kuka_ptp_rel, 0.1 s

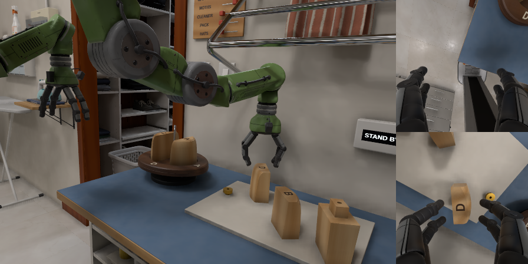R joints 25 21 37 41 138 123 4, 560 -424 135, 0 0 -100, -31 95 0, 67, tips 19 -41 147, 18 42 147, -18 42 147, -18 -41 147. L joints -6 -59 95 83 106 164 -159, 350 169 251, 0 0 -100, 0 -100 0, 126, tips 18 74 147, 18 -74 147, -18 -74 147, -18 74 147. Torso joints 826. Base. Camera -302 -556 403, 90 37 -21, 39 -92 4

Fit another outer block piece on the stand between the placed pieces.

R: PTP_REL {A1 0.00, A2 0.36, A3 -1.41, A4 -0.04, A5 0.96, A6 -1.68, A7 0.96}
R: GRIP(57.1)
